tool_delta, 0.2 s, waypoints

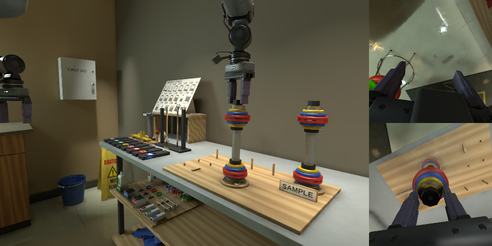R 184 1 699, 0 100 0, -48 0 88, 48. L -656 86 781, 0 100 0, 99 0 -16, 94. Base. Camera 309, 0 12 99, 100 -1 0

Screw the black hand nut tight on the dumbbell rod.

R502505475500500500500 L500500501 B500500500
